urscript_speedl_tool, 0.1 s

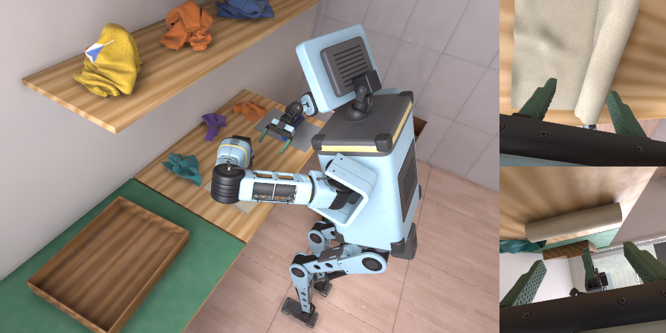R 204 1022 1200, -48 50 -72, 83 0 -56, 108. L 77 1041 1030, 12 96 25, 54 -28 79, 71. Base. Camera 1149, 7 69 72, 99 -10 0

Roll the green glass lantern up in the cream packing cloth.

speedl(in_tool([0.000, 0.000, 0.000, 0.00, 0.00, 0.00]), a=5) # right
rq_move(3) # right
speedl(in_tool([0.051, 0.101, 0.050, 0.63, -0.11, 0.04]), a=5) # left
rq_move(88) # left
set_base([0.000, 0.000, 0.00])
